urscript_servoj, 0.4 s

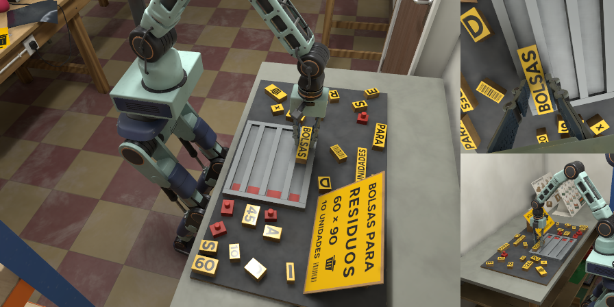R joints 11 34 2 106 -2 40 -98, 504 -79 69, 0 0 -100, -100 0 0, 31. Torso joints 363. Base. Camera 558 -835 869, -24 61 -75, 96 28 -8
servoj([0.1971, 0.5986, 0.0393, 1.8485, -0.0297, 0.6973, -1.7145])
rq_move(198)
set_torso([0.363])
set_base([0.000, 0.000, 0.0000])

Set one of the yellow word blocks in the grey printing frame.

servoj([0.1950, 0.6175, 0.0404, 1.8534, -0.0309, 0.6726, -1.7108])
rq_move(215)
set_base([0.000, 0.000, 0.0001])
